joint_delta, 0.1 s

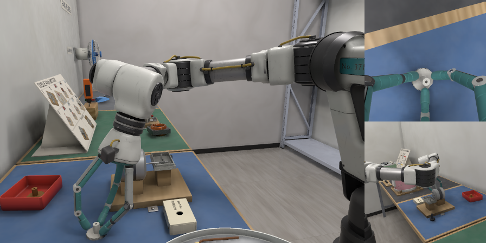R joints 89 37 -83 102 -112 80 -70, 606 -45 21, 33 10 -94, 69 -70 17, 25, tips 0 -19 199, 16 9 199, -17 9 200. Torso joints 254. Camera 505 446 357, -14 -96 -24, -99 15 0

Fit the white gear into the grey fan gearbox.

R499500500500499499500499t500501500i500500500m500500500
